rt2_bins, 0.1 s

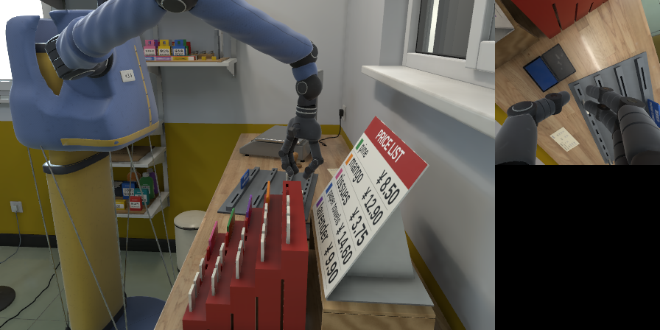R 807 -192 178, -7 3 -100, -90 43 8, 25, tips 0 -25 176, 15 23 178, -15 23 178. Base. Camera 950 -1421 586, -23 92 -30, 97 24 -1

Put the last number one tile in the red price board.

0 128 138 122 130 128 141 213 128 128 128 128 128 128 128 128 128 128 128 128
